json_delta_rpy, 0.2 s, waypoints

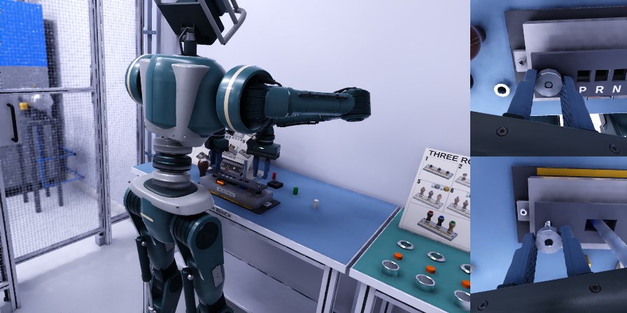R 287 -118 118, -1 1 -100, -27 96 1, 28. L 282 105 89, 0 0 -100, -25 -97 0, 28. Base. Camera -655 -759 540, 74 60 -30, 65 -76 8

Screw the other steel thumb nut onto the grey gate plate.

{"right": {"position": {"x": -0.9, "y": -1.0, "z": -11.3}, "grip": 0.00}, "left": {"position": {"x": -0.5, "y": -0.1, "z": -1.9}, "rotation": {"roll": 0.0, "pitch": 0.2, "yaw": 0.0}, "grip": 0.00}}
